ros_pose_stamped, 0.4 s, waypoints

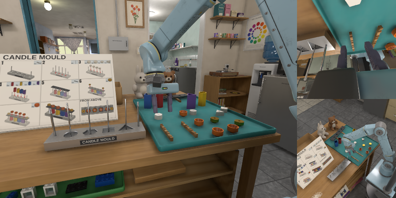R 423 182 72, -25 0 -97, 0 -100 0, 41. Base. Camera -26 321 232, 94 -23 -25, -24 -97 -1
pose: {position: {x: 0.4229, y: 0.1823, z: 0.0718}, orientation: {x: -0.992, y: 0.000, z: 0.127, w: 0.001}}
gripper: {position: 0.0410}
base: {forward: 0.0000, left: 0.0000, turn_left: 0.000}

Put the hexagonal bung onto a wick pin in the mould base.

pose: {position: {x: 0.4942, y: 0.1743, z: 0.0578}, orientation: {x: -0.931, y: 0.001, z: 0.366, w: 0.003}}
base: {forward: 0.0000, left: -0.0002, turn_left: 0.000}
